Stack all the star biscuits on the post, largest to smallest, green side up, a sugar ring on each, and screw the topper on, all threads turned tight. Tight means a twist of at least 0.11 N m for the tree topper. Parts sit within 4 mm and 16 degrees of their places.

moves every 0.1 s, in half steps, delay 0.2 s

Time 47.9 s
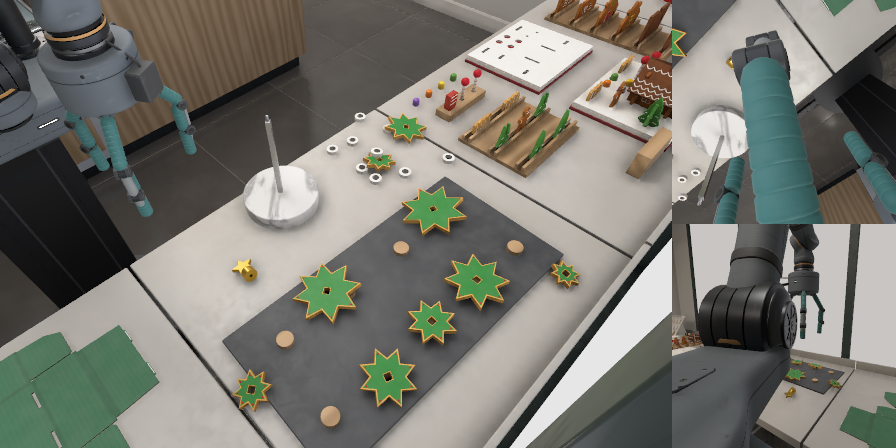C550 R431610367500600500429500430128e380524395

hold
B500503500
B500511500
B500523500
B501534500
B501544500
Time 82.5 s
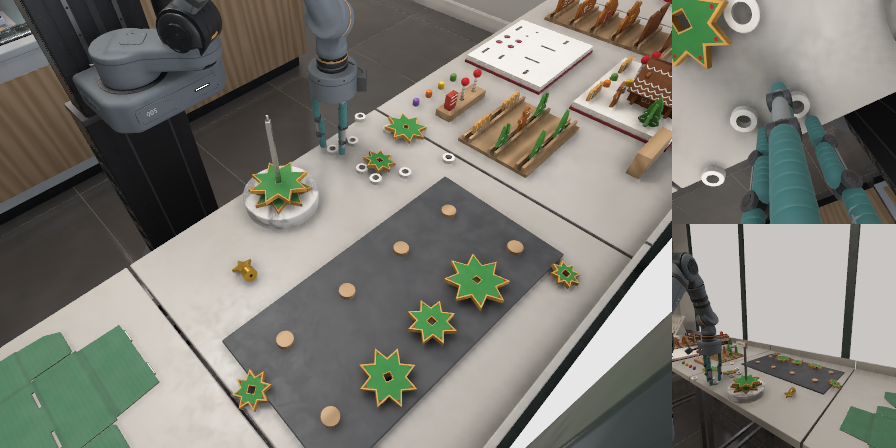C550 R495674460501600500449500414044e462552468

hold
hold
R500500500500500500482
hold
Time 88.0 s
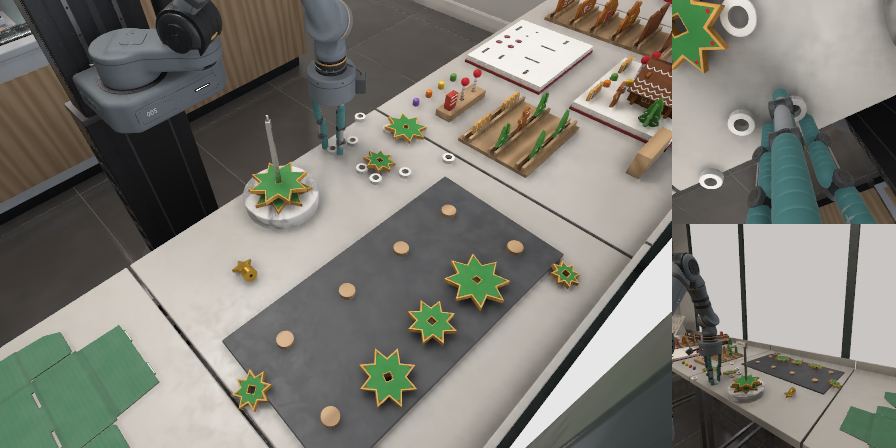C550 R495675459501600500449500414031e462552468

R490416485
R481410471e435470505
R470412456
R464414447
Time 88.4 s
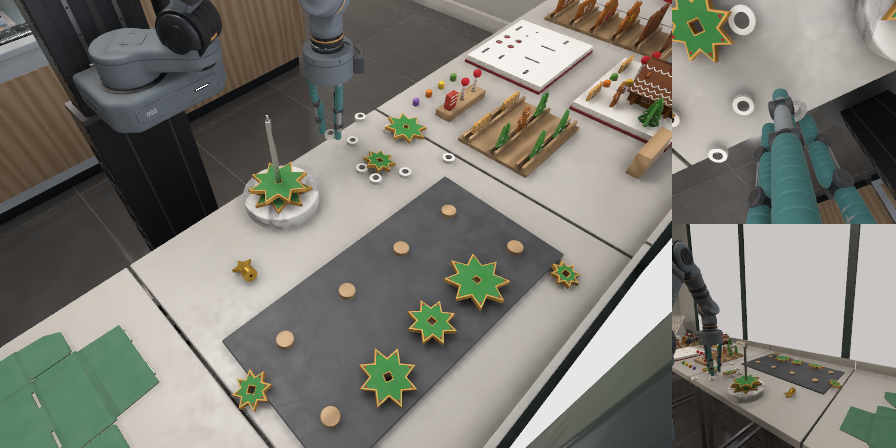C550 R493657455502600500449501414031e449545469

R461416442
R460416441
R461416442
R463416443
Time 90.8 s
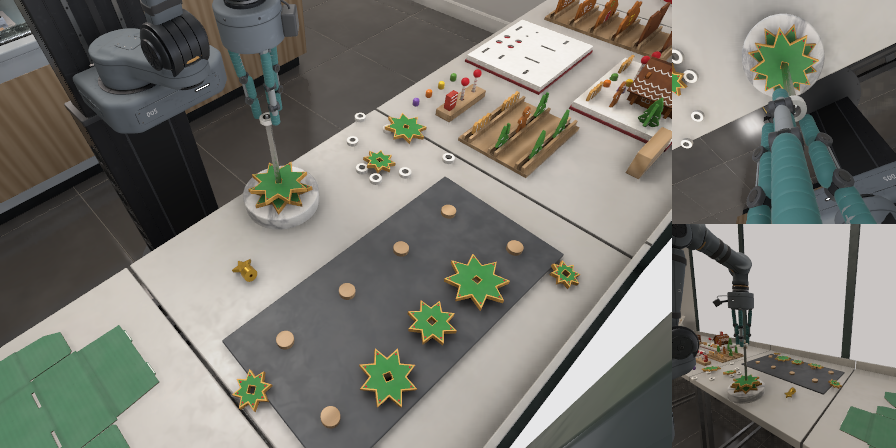C550 R468622420503600501449503414031e422540458

hold
hold
R500518500494500503500
R501540501489500506500
R501562501488500508500
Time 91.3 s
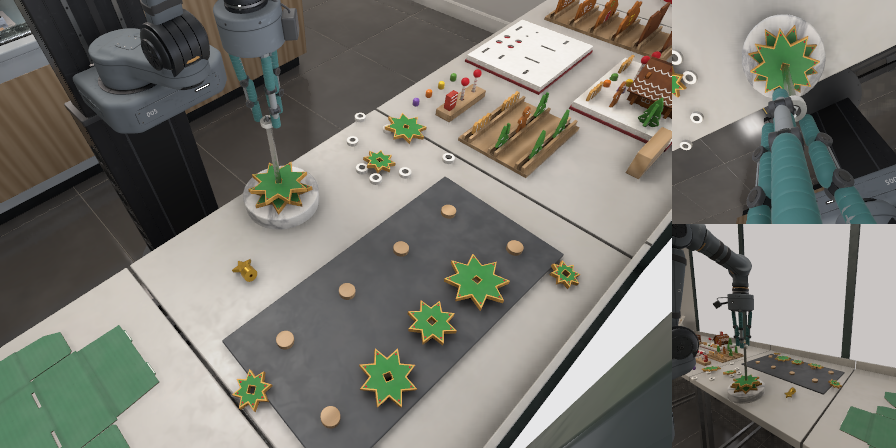C550 R468623420503600501449503414031e422540458

R501576501488500508500
R500582500488500508500
R501582501486500506500
R501574501487500505500
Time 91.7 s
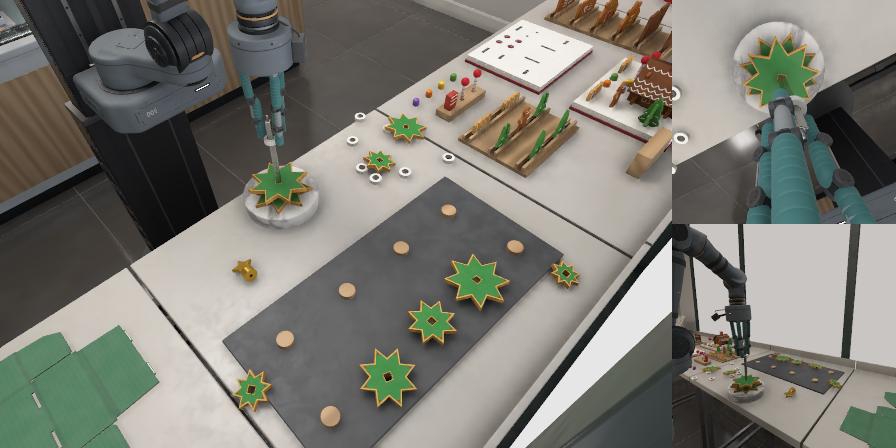C550 R468636420498600493449493414031e427540459

R501562501489500506500
R501546501489500506500
R501532501489500506500
R501522501
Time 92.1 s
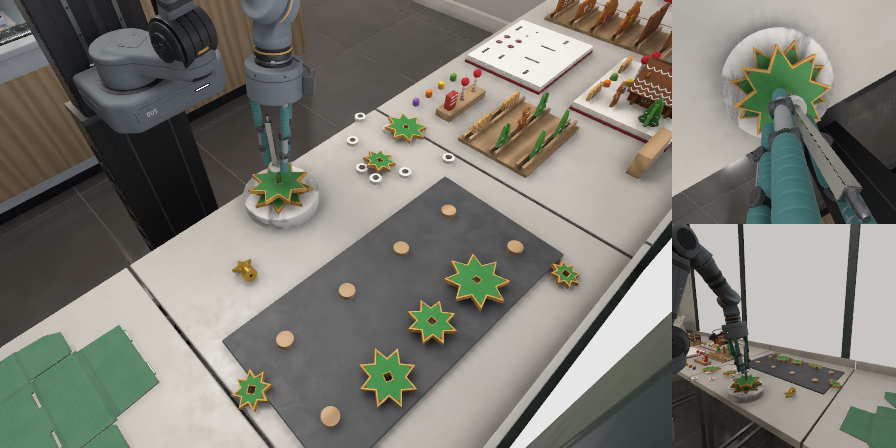C550 R468653420493598483450482415031e437542458

R500514500499500501500
R500508500
R500502500500500500500
hold
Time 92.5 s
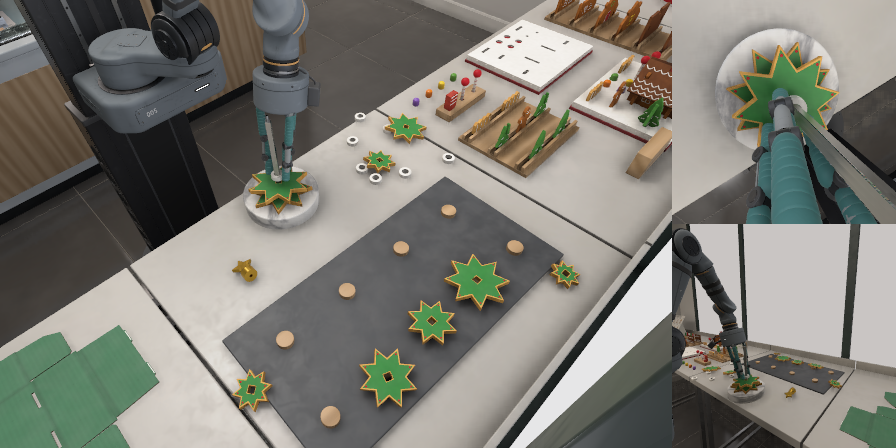C550 R468659421490597478450476417032e442544458

hold
R501500501500500500510
R502496504500500500512
R506478511
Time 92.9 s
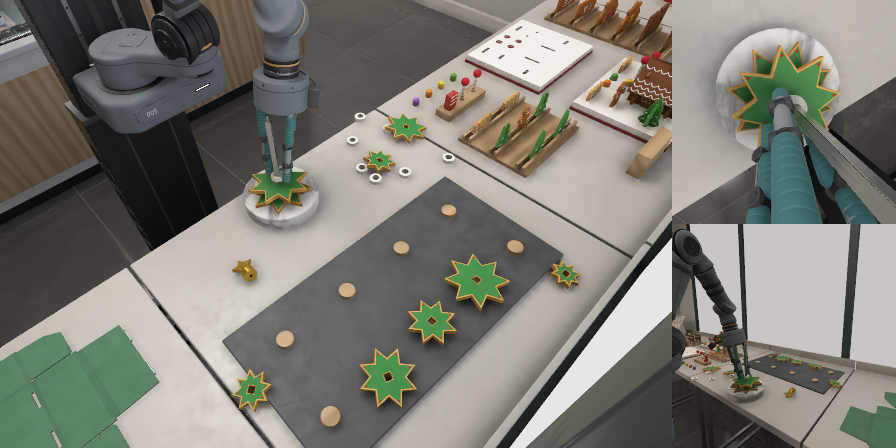C550 R468659421490597478450476417032e442544459

R516460518500500500540
R540454521497498497540
R567458516496496493540
R589480498494494492540
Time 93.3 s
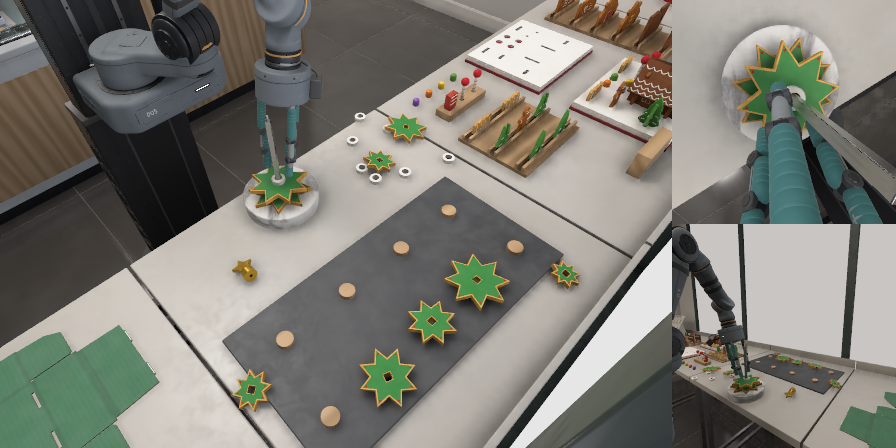C550 R471653423490597478450476417051e440542463

R601504479494494489500
R608514469491492486500
R608512466490492485500
R606512468490490485500
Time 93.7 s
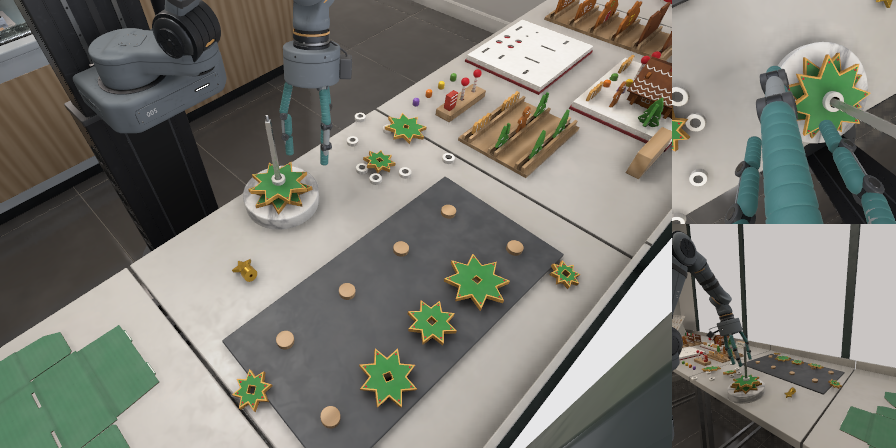C550 R488649423497596474452475416081e446545463

R605512464490490485500
R602512453489492482500
R596512444489492482500
R587512430488490483500
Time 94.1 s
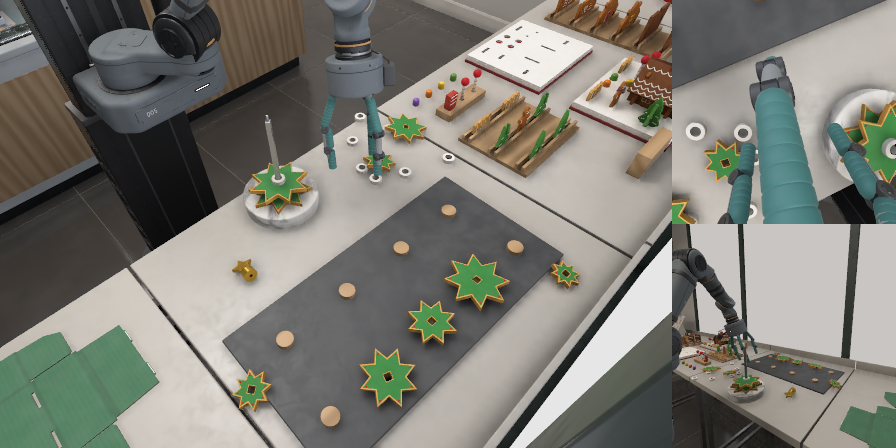C550 R512652416508594467455474415095e459552459

R578512419490490485500
R569512411491490483500
R562512404489490482500
R556510402488492483500
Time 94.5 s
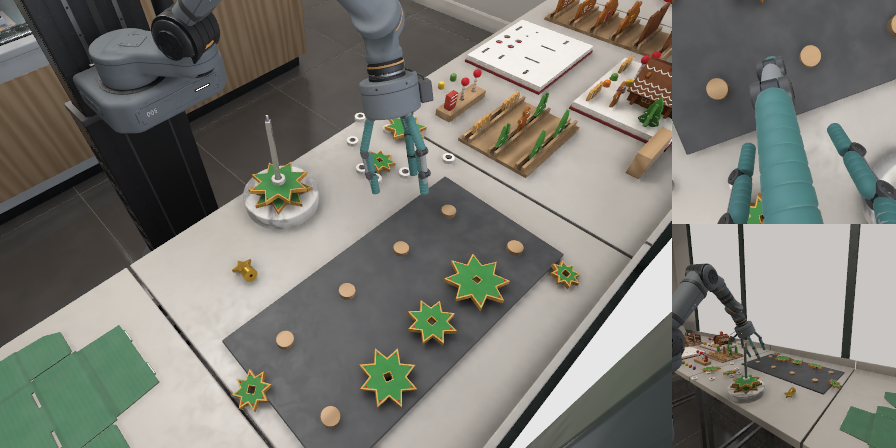C550 R531654402520590461457472414095e468560451

R557510403490492485500
R557510403490490485500
R553510405490490485500
R539508429492494488500
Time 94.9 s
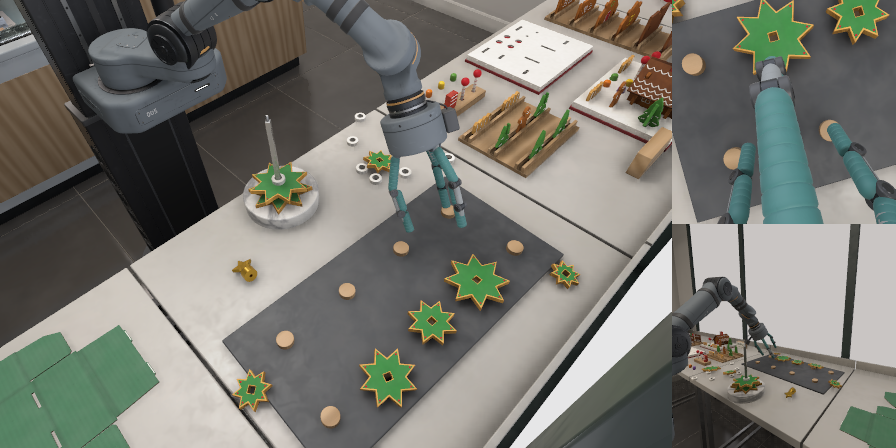C550 R544656382532584457460471413095e473571439

R524504457494496492500
R511500480
R503500494
hold
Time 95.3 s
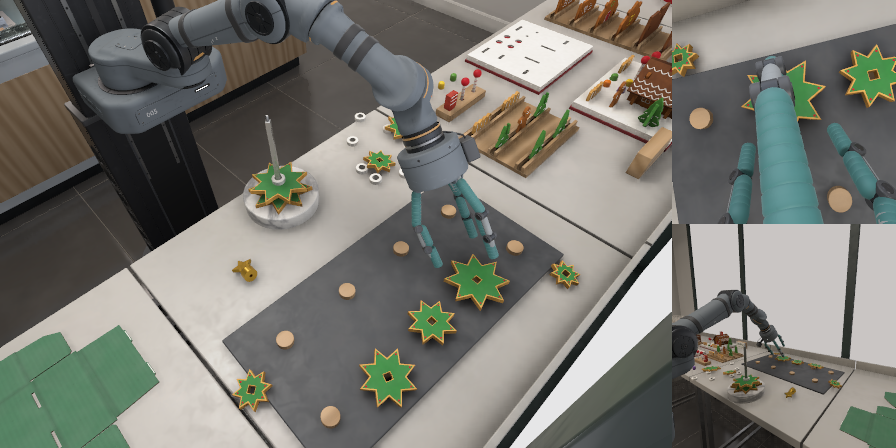C550 R553658367540579454462469413095e475581429

hold
R509518487
R520534475
R520538475
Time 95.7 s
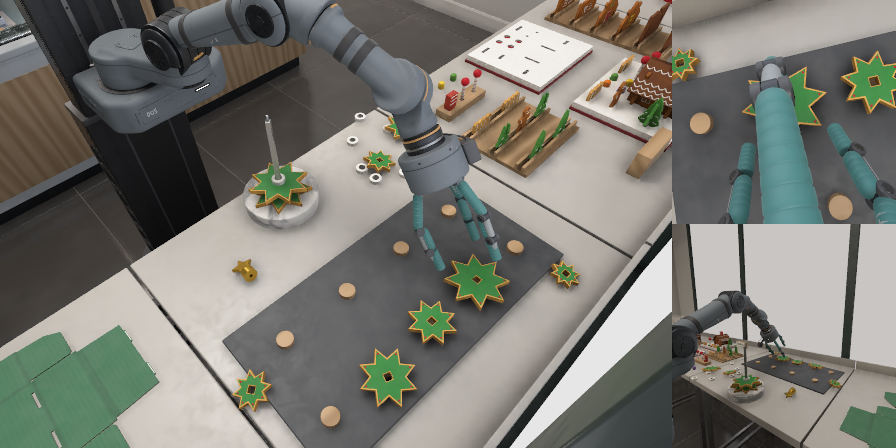C550 R554658367541579454462469413095e475581429

R515530481
R510518490
R505510494
R504506496
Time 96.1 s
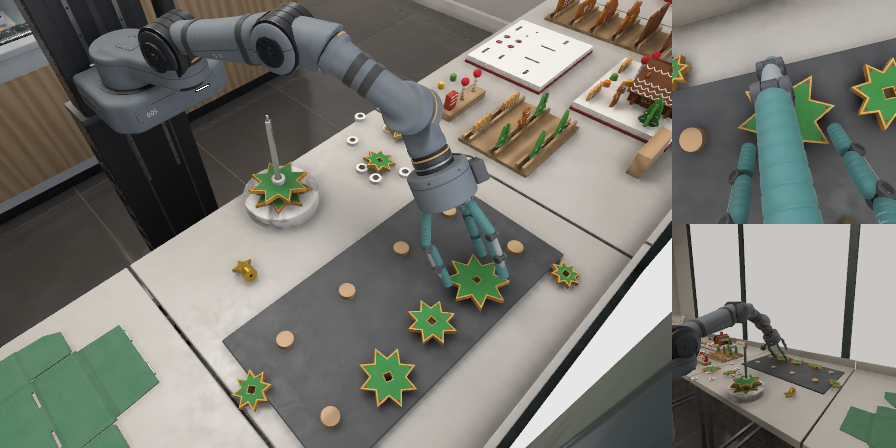C550 R557666362541579454462469413095e478595425

R501504499
hold
hold
hold
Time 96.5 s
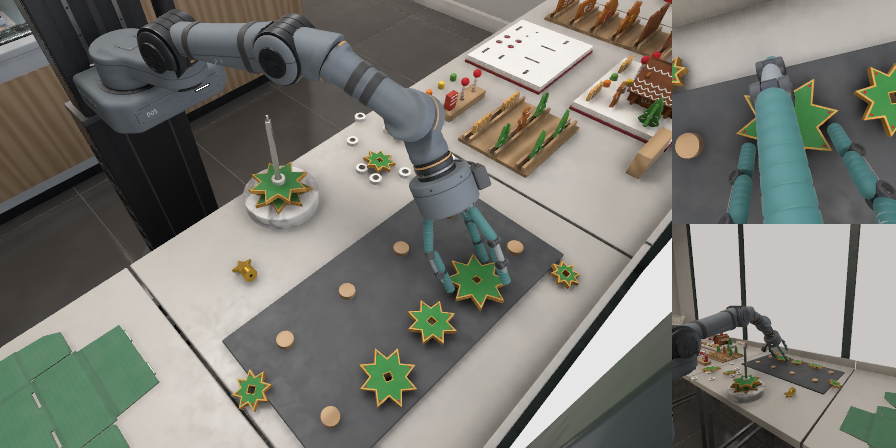C550 R558667361541579454462469413095e478596424

R500500500501500499483
hold
hold
hold
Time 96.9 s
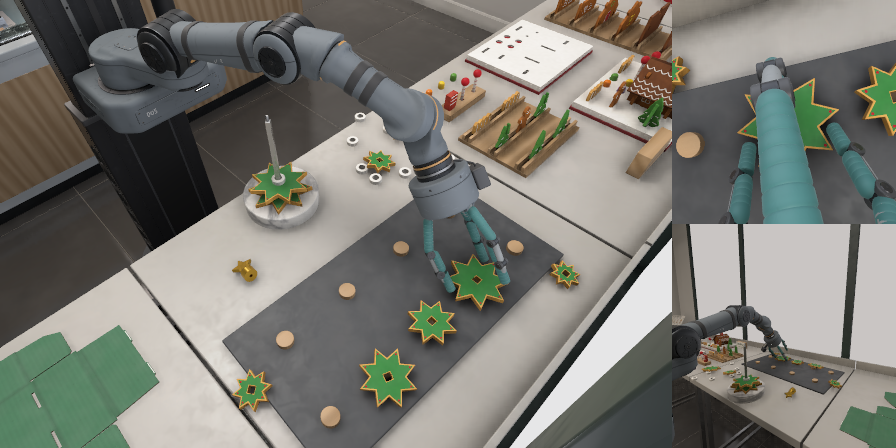C550 R558667361541579454461469413090e478596424

hold
hold
R497494500500500500495
R489468503500504500500
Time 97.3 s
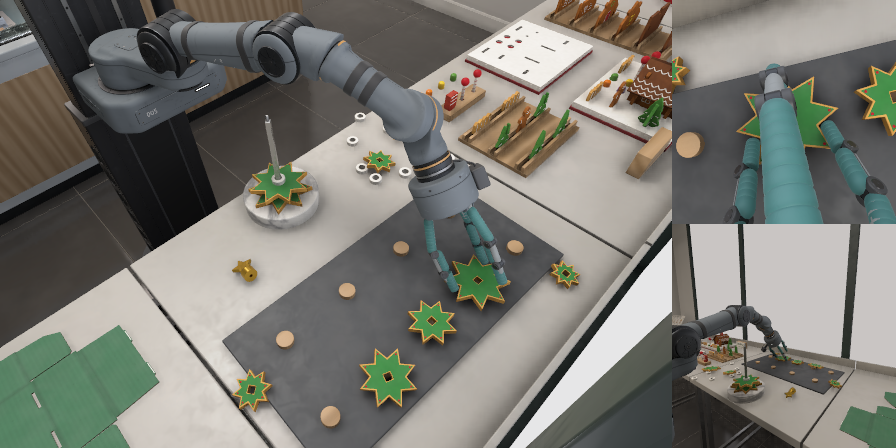C550 R558667361541579454461470413081e478595424

R475440509500508500500
R443444523499516501500e483414547
R413464534500524503500e476412567
R400480543500528503500e470426573
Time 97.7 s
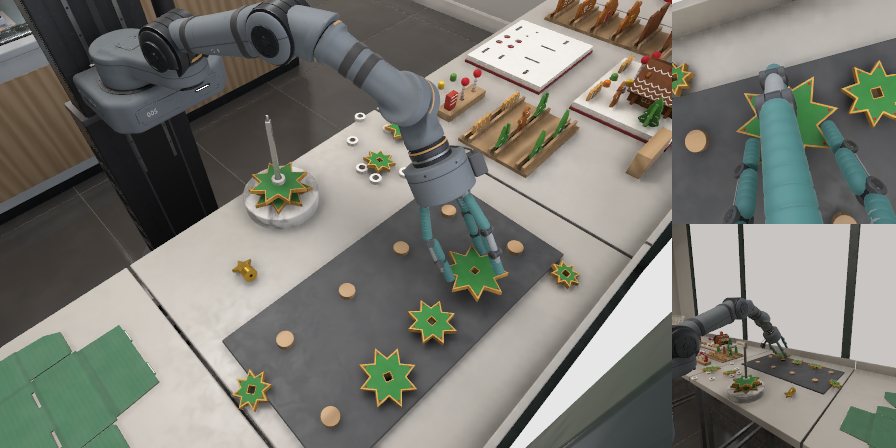C550 R554659362540578452457469415081e476588426

R395488542500530503500
R394498538500530503500
R395508539500530503500
R395518539500532503500
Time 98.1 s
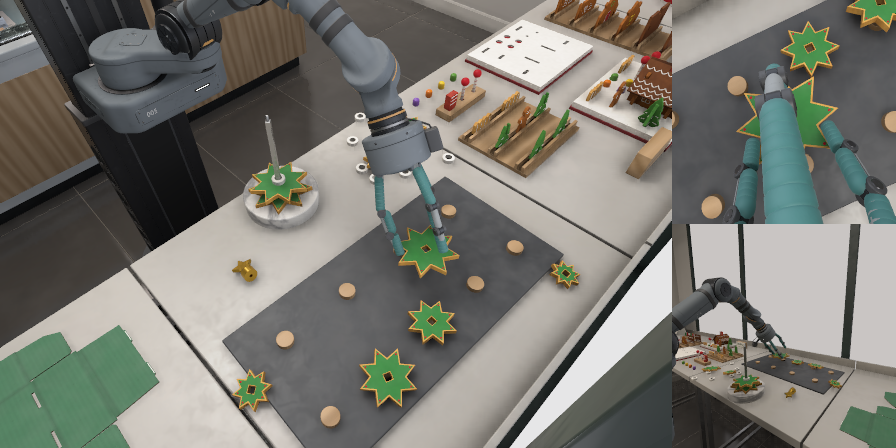C550 R532654371530578445442470425081e469571441

R401522539500530503500
R423518530500522503500
R448514517501516501500
R473510508501510501500
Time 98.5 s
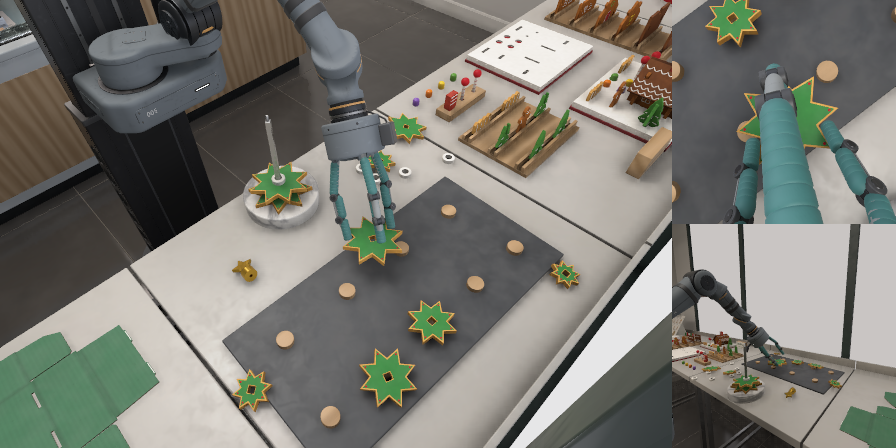C550 R509658380517578440427470439081e461566455

hold
hold
hold
R500516500
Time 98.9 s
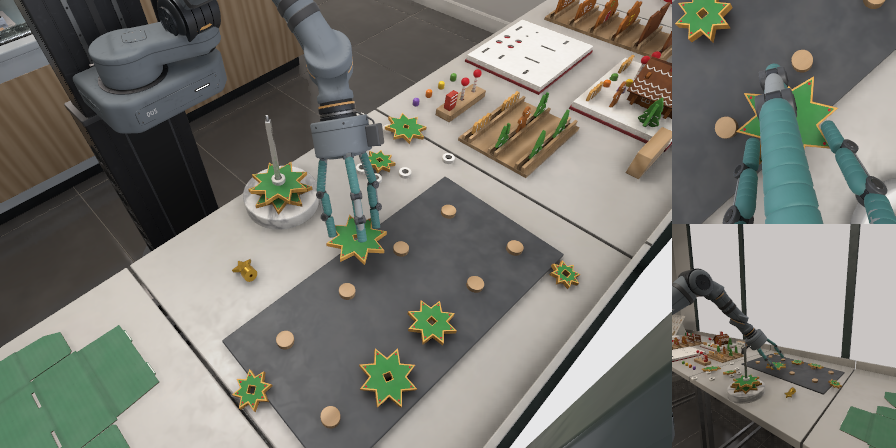C550 R506659381514579440424470442081e460566457

R499534501
R501540501499500499500
R499536501
R499528501
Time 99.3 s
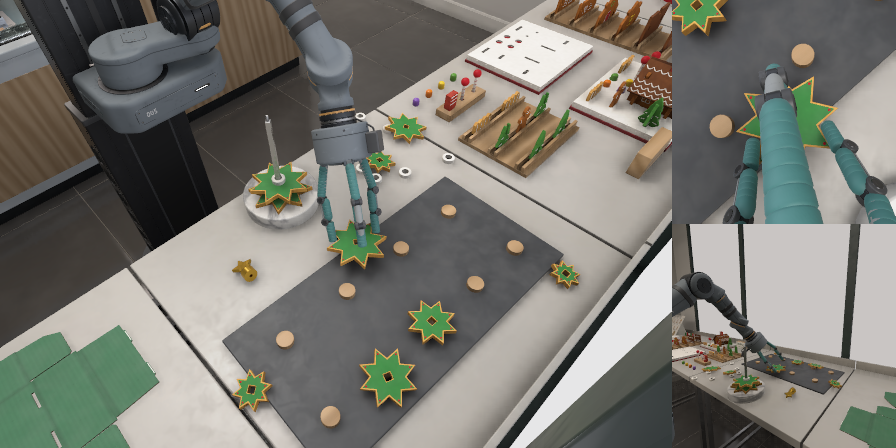C550 R506664381514579440424470442081e461568456

R500518500
R500508500
hold
hold
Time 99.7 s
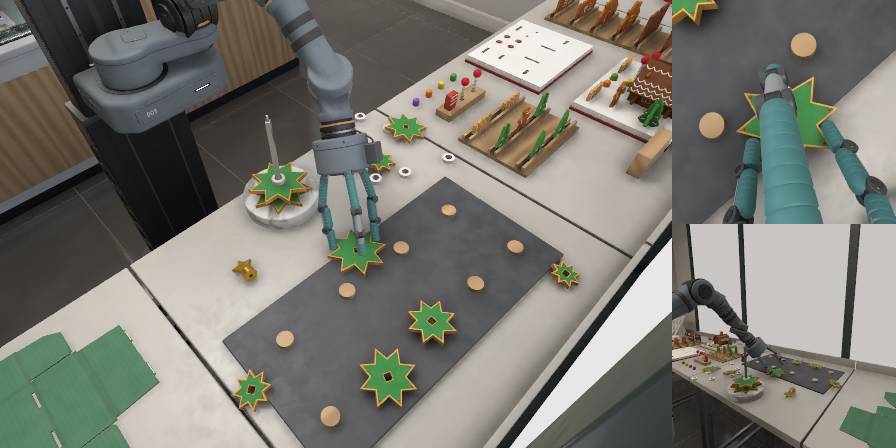C550 R506670381514578440424470442081e462574456

R500500500500500500514
R501500499
hold
hold
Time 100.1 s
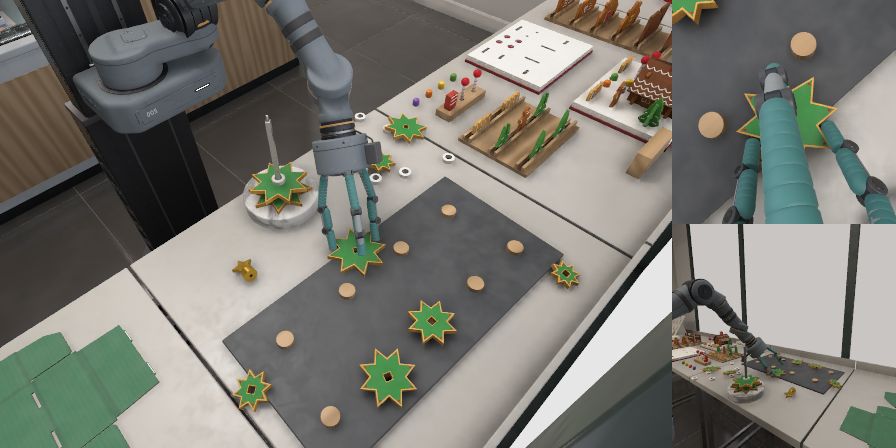C550 R506670381514578440424470442084e462574456

hold
hold
R500486500503500500500
R503460500510502501500
R506456503520504502507
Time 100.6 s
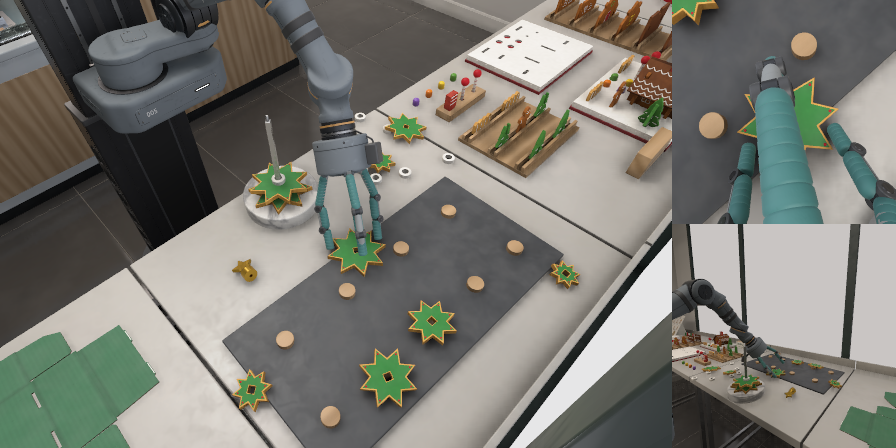C550 R506670381514578440424470442095e462574456

R507474501530506506500
R509492503536506506500
R512500505538506506500
R512500508538506506500
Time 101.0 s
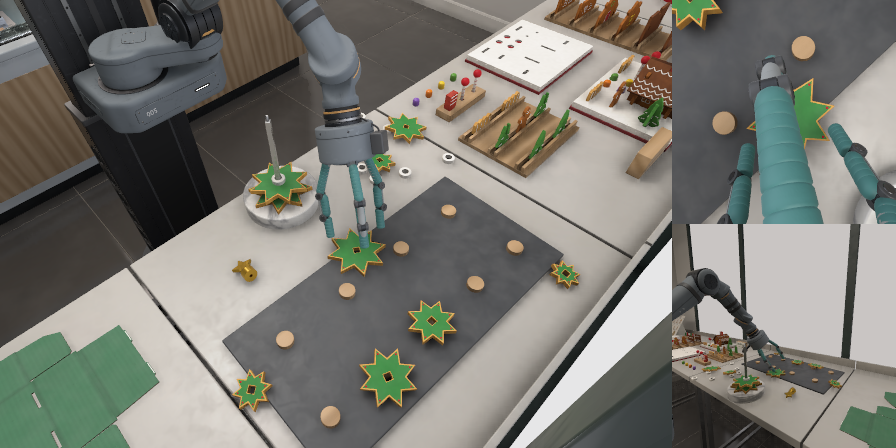C550 R507662381511586450423475441099e463564449

R513502507538506503500
R513506507538506503500
R512506505537506504500
R512506505531504505500
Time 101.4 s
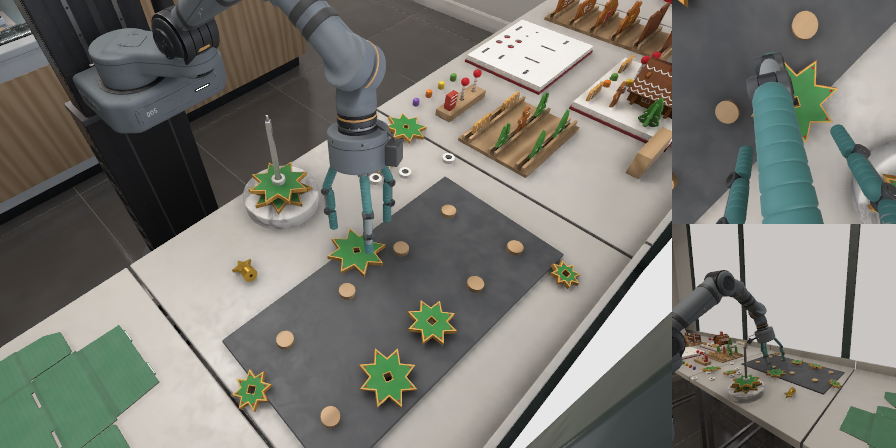C550 R509662382504597475421488440102e464566435

R507504504523504502500
R504502504513502501500
hold
R500500500501500499500
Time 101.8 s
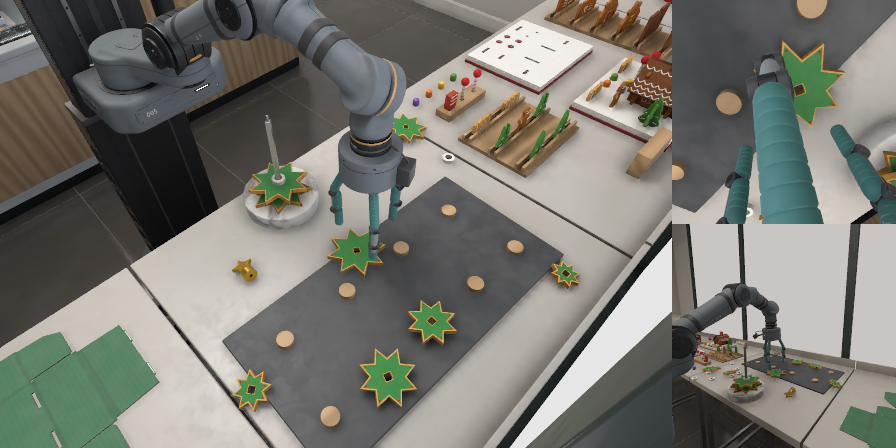C550 R511663383500600497419499442102e467576422

hold
hold
hold
R503524506
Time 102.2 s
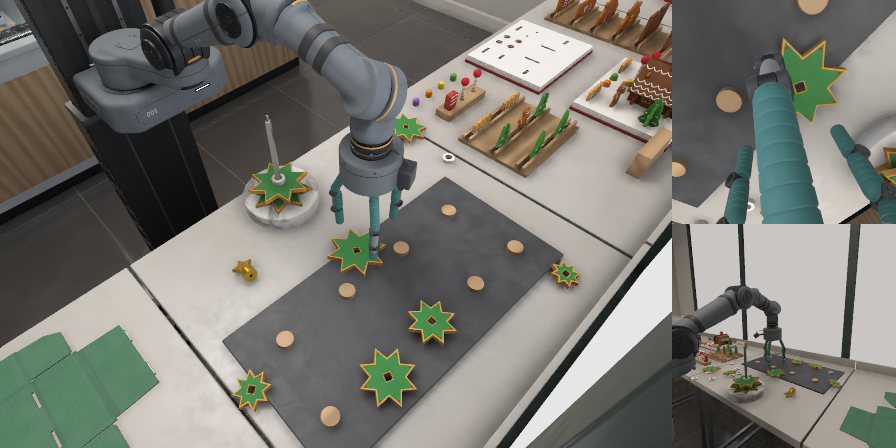C550 R511663384500600500419500442102e467577421

R504546507
R504546504
R501534499
R499524499
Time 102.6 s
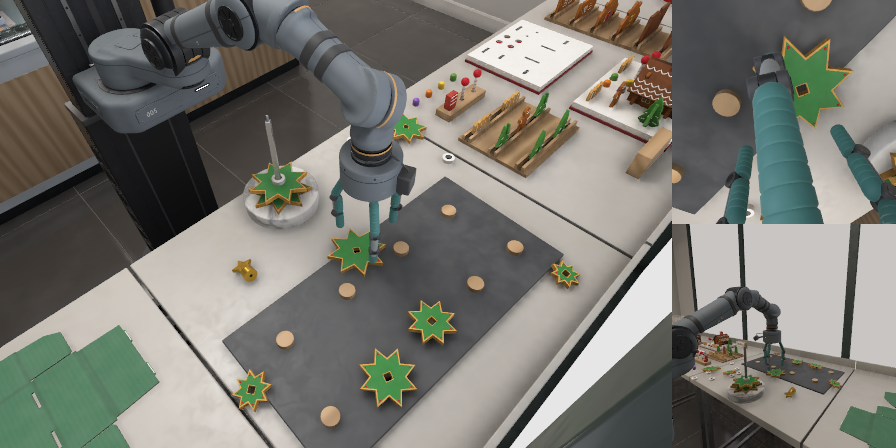C550 R512668384500600500419500442102e468579421

R499514499
R499508499
R497502497
R497500497
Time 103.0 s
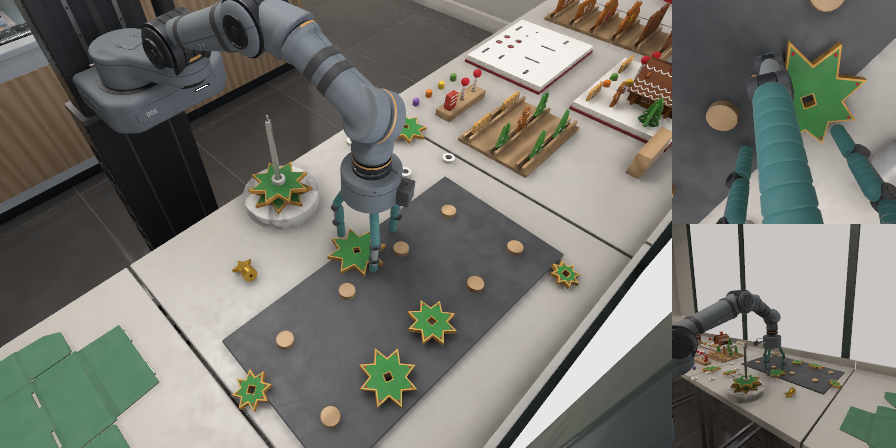C550 R512674384500600500418500442102e468581420

hold
R500500500500500500483
hold
hold
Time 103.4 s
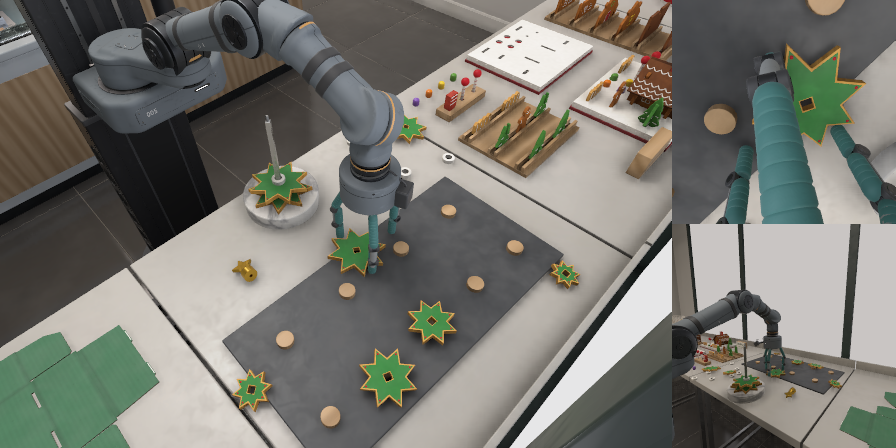C550 R511674384500600500418500442102e468581420

hold
hold
hold
R500496500
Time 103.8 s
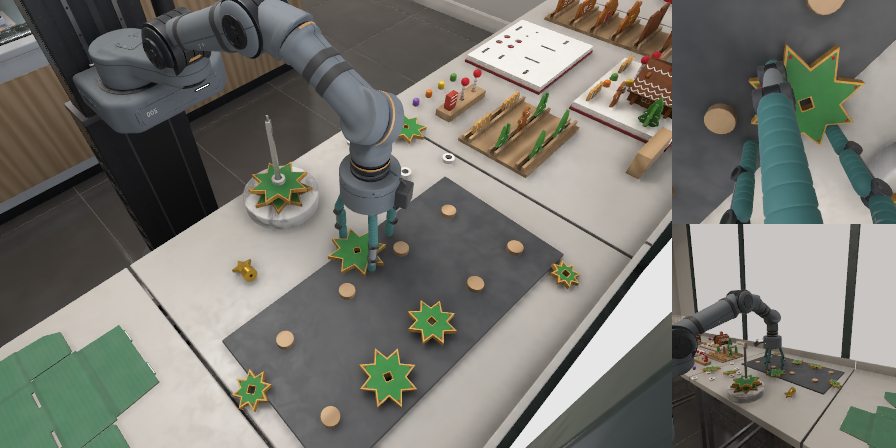C550 R511674384500600500418500442088e468581420

R499474501
R494448503
R486426512500502500500
R477414522500504500500
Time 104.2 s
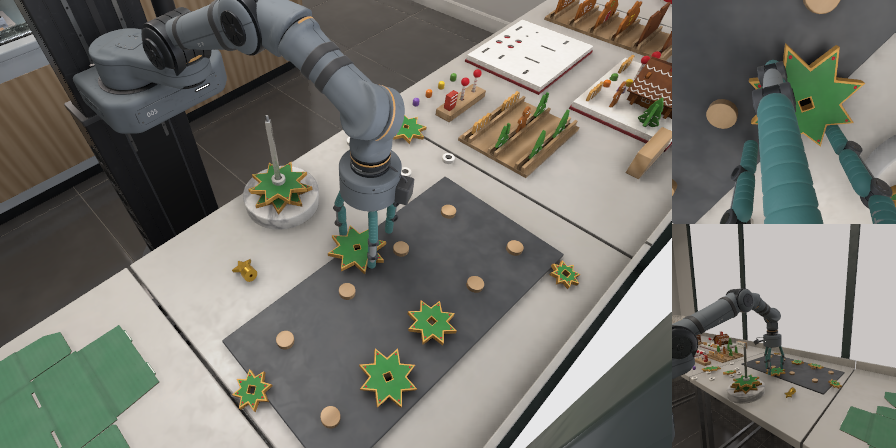C550 R511670384501600500418500442087e468580420

R464412532500506500500
R453414541501508501500
R451414544500508503500
R449416546500508503500
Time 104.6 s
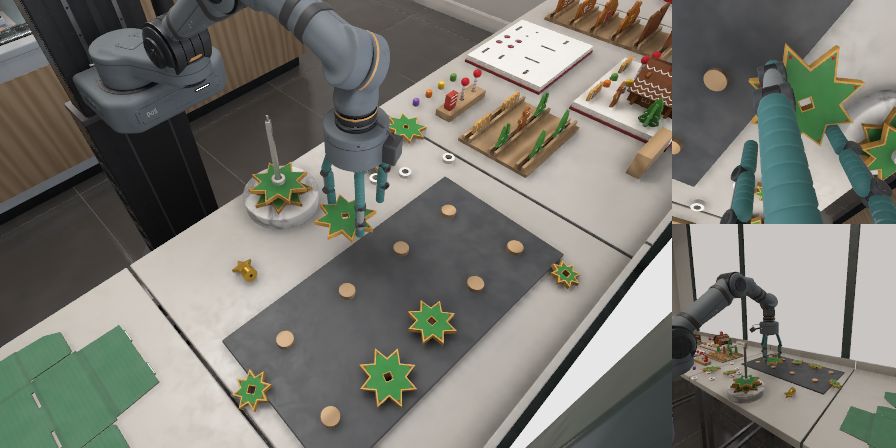C550 R505652390501600499416501445087e462567426

R451416547501508501500e457452552
R452416546501508501500
R452416546503508503500
R453420544503508503500
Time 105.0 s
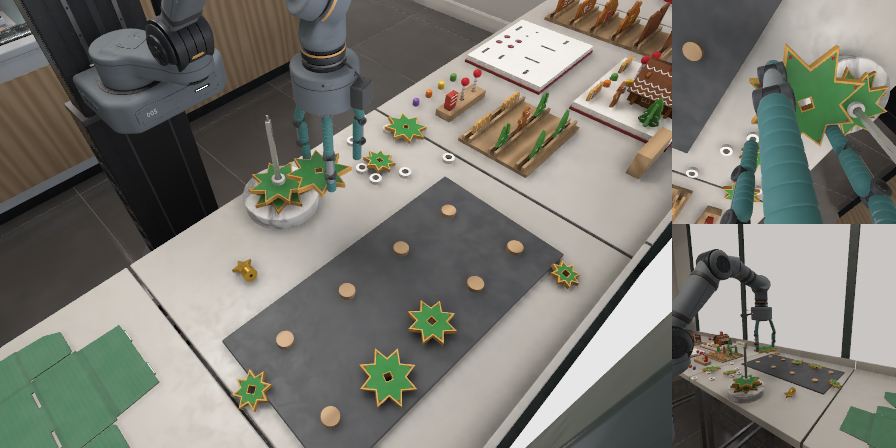C550 R494633399502600499413501450087e451553438

R466440531500506503500
R479466519500504503500
R492488509
hold
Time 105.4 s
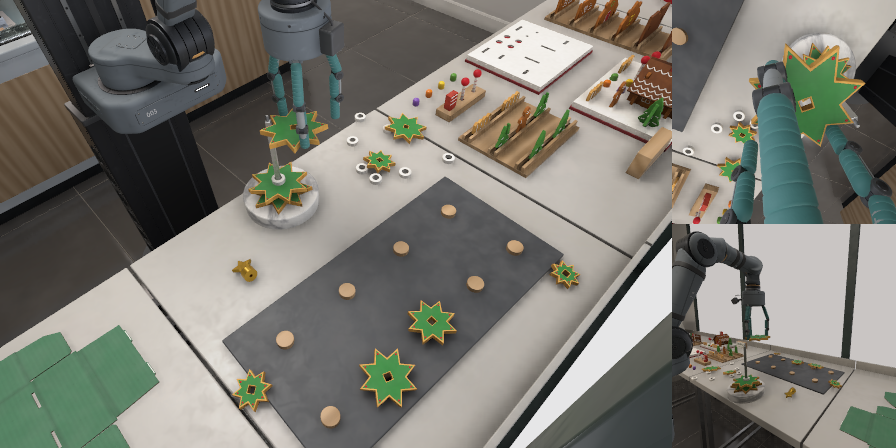C550 R485617408501600499411501455087e440545448

R500500500
hold
R495500506
R470500532501502501500
